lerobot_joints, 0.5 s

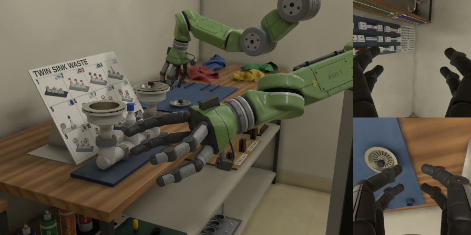R joints 58 2 33 70 145 110 56, 351 -619 127, 14 -21 -97, 85 52 1, 29, tips 18 -23 147, 18 23 147, -18 23 146, -18 -23 146. L joints 15 -26 81 26 60 -13 -145, 692 315 246, 96 8 -26, -9 100 0, 104, tips 18 60 147, 18 -60 147, -18 -60 147, -18 60 147. Torso joints 827. Base. Camera 836 884 492, -30 -90 -31, -95 32 0
{"right_j1.pos": 57.5, "right_j2.pos": 2.1, "right_j3.pos": 32.7, "right_j4.pos": 70.1, "right_j5.pos": 144.7, "right_j6.pos": 109.9, "right_j7.pos": 55.6, "right_grip.pos": 23, "right_thumb_x.pos": 18.0, "right_thumb_y.pos": -22.8, "right_thumb_z.pos": 146.9, "right_index_x.pos": 18.4, "right_index_y.pos": 22.6, "right_index_z.pos": 146.9, "right_middle_x.pos": -18.4, "right_middle_y.pos": 22.7, "right_middle_z.pos": 146.5, "right_ring_x.pos": -18.4, "right_ring_y.pos": -22.6, "right_ring_z.pos": 146.4, "left_j1.pos": 14.8, "left_j2.pos": -25.8, "left_j3.pos": 80.8, "left_j4.pos": 26.2, "left_j5.pos": 60.0, "left_j6.pos": -13.1, "left_j7.pos": -145.3, "left_grip.pos": 82, "left_thumb_x.pos": 18.4, "left_thumb_y.pos": 60.0, "left_thumb_z.pos": 146.7, "left_index_x.pos": 18.4, "left_index_y.pos": -59.6, "left_index_z.pos": 147.0, "left_middle_x.pos": -18.4, "left_middle_y.pos": -59.8, "left_middle_z.pos": 146.8, "left_ring_x.pos": -18.4, "left_ring_y.pos": 59.8, "left_ring_z.pos": 146.6, "t1.pos": 826.7, "forward.pos": 0.0, "left.pos": 0.0, "turn_left.pos": 0.0}

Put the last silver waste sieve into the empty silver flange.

{"right_j1.pos": 65.8, "right_j2.pos": 15.0, "right_j3.pos": 21.6, "right_j4.pos": 57.5, "right_j5.pos": 150.8, "right_j6.pos": 94.7, "right_j7.pos": 64.0, "right_grip.pos": 23, "right_thumb_x.pos": 18.0, "right_thumb_y.pos": -22.8, "right_thumb_z.pos": 146.9, "right_index_x.pos": 18.4, "right_index_y.pos": 22.6, "right_index_z.pos": 146.8, "right_middle_x.pos": -18.4, "right_middle_y.pos": 22.0, "right_middle_z.pos": 146.3, "right_ring_x.pos": -18.4, "right_ring_y.pos": -21.9, "right_ring_z.pos": 146.3, "left_j1.pos": 14.8, "left_j2.pos": -25.7, "left_j3.pos": 80.7, "left_j4.pos": 26.2, "left_j5.pos": 60.0, "left_j6.pos": -13.1, "left_j7.pos": -145.3, "left_grip.pos": 82, "left_thumb_x.pos": 18.4, "left_thumb_y.pos": 59.3, "left_thumb_z.pos": 146.7, "left_index_x.pos": 18.4, "left_index_y.pos": -59.9, "left_index_z.pos": 146.9, "left_middle_x.pos": -18.4, "left_middle_y.pos": -59.5, "left_middle_z.pos": 146.5, "left_ring_x.pos": -18.4, "left_ring_y.pos": 59.4, "left_ring_z.pos": 146.5, "t1.pos": 826.7, "forward.pos": 0.0, "left.pos": 0.0, "turn_left.pos": 0.0}
